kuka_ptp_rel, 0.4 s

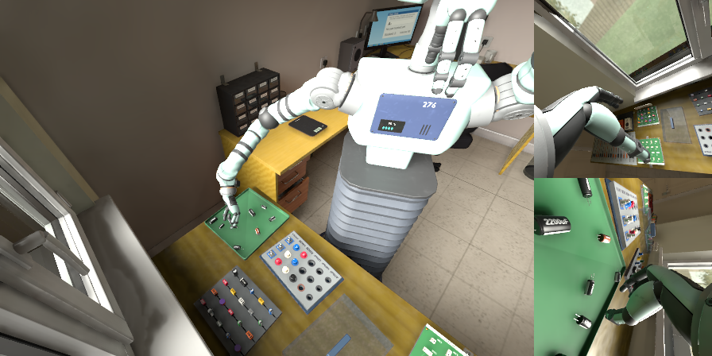R joints -24 50 8 81 118 -45 -108, 285 -549 61, 45 -30 -84, 56 83 1, 24, tips 13 14 104, 13 64 105, 5 37 62. L joints 144 27 -83 58 146 -118 103, 398 -79 740, 0 0 -100, -100 0 0, 81, tips 13 10 103, 18 -89 104, 3 -90 105. Torso joints 400. Base. Camera 777 -187 875, -67 -25 -70, -30 95 -5

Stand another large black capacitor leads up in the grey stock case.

R: PTP_REL {A1 5.50, A2 -5.06, A3 12.26, A4 -22.07, A5 15.04, A6 -20.92, A7 -26.37}
R: GRIP(24.1)
L: PTP_REL {A1 -0.01, A2 0.06, A3 0.00, A4 0.07, A5 -0.01, A6 0.02, A7 0.01}
